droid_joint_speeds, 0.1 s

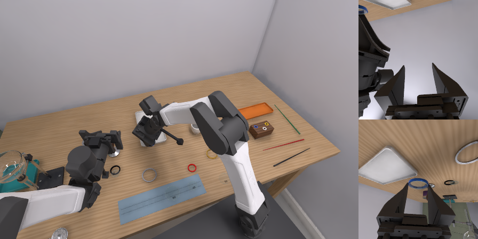R joints 18 33 95 18 77 -23, 524 -127 88, 44 38 -81, -69 72 -3, 49. L joints 35 25 127 -64 100 -2, 525 16 216, 91 -42 4, 42 91 3, 68. Camera 26 -35 747, 62 -30 -73, -43 -90 0

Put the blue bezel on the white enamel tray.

[-0.11, 0.63, -1.07, 0.41, 0.28, 0.47, 0.37, 0.33, 0.00, 0.00, 0.00, 0.00, 0.00, 0.09]
